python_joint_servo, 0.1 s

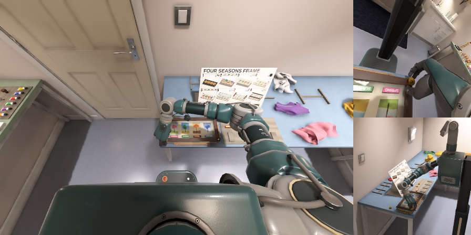R joints 54 19 -89 90 93 -79 -93, 328 59 832, 1 0 -100, -94 35 -1, 28, tips 15 26 124, 24 68 125, 6 68 125, -10 42 59, -22 40 53. Torso joints 791. Base. Head 0 62. Camera 118 -2 1493, 47 0 -88, 0 -100 0
arm.servo_j([0.940, 0.338, -1.558, 1.577, 1.618, -1.372, -1.619])
arm.gripper.move(0.028)
arm.move_thumb(0.015, 0.026, 0.124)
arm.move_index(0.024, 0.068, 0.125)
arm.move_middle(0.006, 0.068, 0.125)
arm.move_ring(-0.010, 0.042, 0.059)
arm.move_little(-0.022, 0.040, 0.053)
torso.move(0.791)
base.move(0.000, 0.000, 0.000)
head.move(0.001, 1.081)

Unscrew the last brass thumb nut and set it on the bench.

arm.servo_j([0.858, 0.476, -1.496, 1.725, 1.504, -1.127, -1.219])
arm.gripper.move(0.029)
arm.move_thumb(0.015, 0.025, 0.124)
arm.move_ring(-0.010, 0.042, 0.060)
arm.move_little(-0.021, 0.039, 0.056)
